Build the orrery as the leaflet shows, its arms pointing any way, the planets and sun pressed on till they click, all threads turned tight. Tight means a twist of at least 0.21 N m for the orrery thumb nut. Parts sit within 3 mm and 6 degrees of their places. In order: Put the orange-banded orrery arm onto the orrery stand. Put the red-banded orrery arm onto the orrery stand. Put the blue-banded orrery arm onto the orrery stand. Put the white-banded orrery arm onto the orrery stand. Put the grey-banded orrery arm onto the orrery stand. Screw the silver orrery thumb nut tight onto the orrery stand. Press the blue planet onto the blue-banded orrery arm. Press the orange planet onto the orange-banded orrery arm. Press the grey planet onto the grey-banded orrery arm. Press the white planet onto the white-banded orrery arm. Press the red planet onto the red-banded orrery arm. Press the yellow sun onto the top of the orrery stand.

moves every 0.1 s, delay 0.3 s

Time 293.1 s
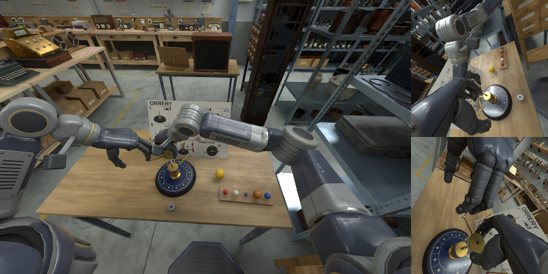C546 R463609333500600500416500554038t515519624i524573625m506572625r490543556l478542551e562574313 L443592313500600500411500455058t515490625i524417625m506416626r490460566l479461560e381589259

hold
hold
R502499498
hold
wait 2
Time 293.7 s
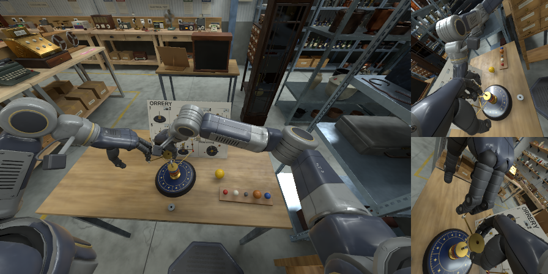C546 R463609333500600500416500554038t515519624i524573625m506572625r490543556l478542551e562574313 L443592313500600500411500455058t515490625i524417625m506416626r490460566l479461560e380589259

R500506499
R500512499500501499500
R500513499
R500512499
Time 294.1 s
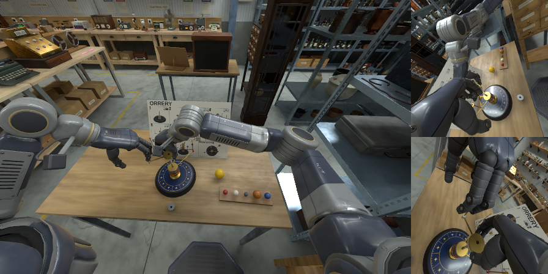C546 R463609333500600500416500554038t515519624i524573625m506572625r490543556l478542551e562574313 L443592313500600500411500455058t515490625i524417625m506416626r490460566l479461560e380589259

R501516499
R501521499e503510497
R501525499e504512496
R501526499e502513496
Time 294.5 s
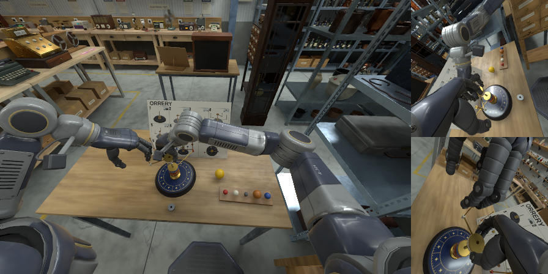C546 R463615333501600500416501555038t515519624i524573625m506572625r490543556l478542551e562577312 L443592313500600500411500455058t515490625i524417625m506416626r490460566l479461560e380589259

R501520499e501510497
R501511499
R501504498t504529492i499485496m499487496
hold
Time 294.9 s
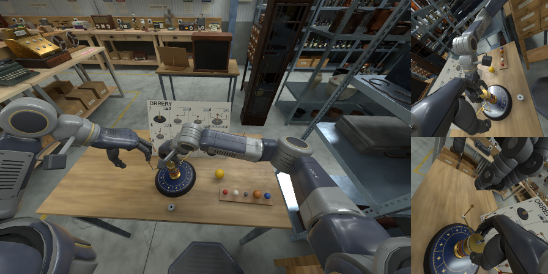C546 R463626333501600499416501555038t515519624i524572625m506571625r490543556l478542551e563582311 L443592313500600500411500455058t515490625i524417625m506416626r490460566l479461560e380589259

hold
hold
hold
hold
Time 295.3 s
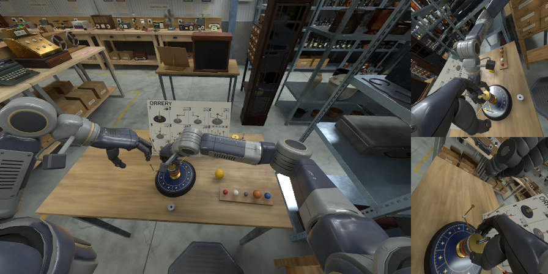C546 R463629333501600500416501555038t515519624i524572625m506571625r490543556l478542551e563584310 L443591313500600500411500455058t515490625i524417625m506416626r490460566l479461560e380589259

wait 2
Rt501515497i499492498m500493498 L502491508
Rt501500500i500499500m500499500 L502483520
Rt500498500i500501500m500501500 L502477532
Rt500498500i500503500m500503500 L502476538e502471533
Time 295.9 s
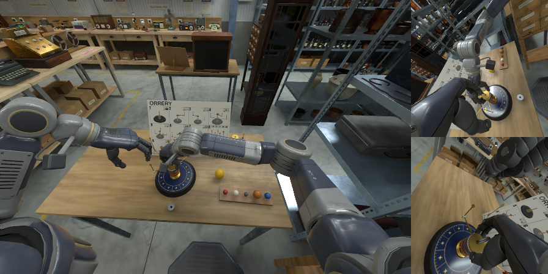C546 R463629333501600500416501555038t515519624i525572625m506571625r490543556l478542551e563584310 L443591314500600500411500455058t515490625i524417625m506416626r490460566l479461560e380589259

Rt500497500i500504500m500504500 L502480534
Rt500494500i500508500m500508500r500499502l500499501 L502486524
R501500499t500490500i500510500m500511500r500497503l501497503 L501492511
Rt500493500i499508500r500499505l501498505 L501497502
